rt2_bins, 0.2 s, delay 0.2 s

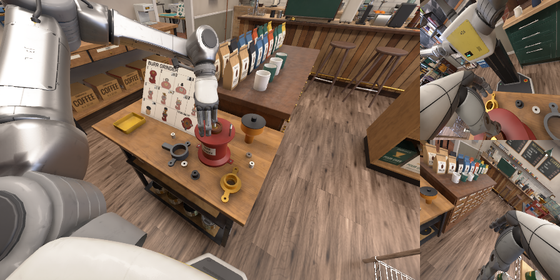R 407 -388 444, 0 0 -100, 100 0 0, 104, tips 9 -10 133, 25 112 135, 7 113 135, -11 113 131. L 476 218 222, 0 -1 -100, 85 53 0, 67, tips 12 -9 134, 25 -92 135, 7 -93 135, -11 -43 71. Base. Head 25 45. Camera 128 33 547, 64 30 -71, 42 -91 0

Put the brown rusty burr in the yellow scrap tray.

0 128 127 128 128 128 128 0 128 128 128 128 128 128 128 128 128 128 128 128 144 125 121 128 128 84 90 128 128 128 128 128 128 128 128 128 128 128 128 128 128 128 128 128
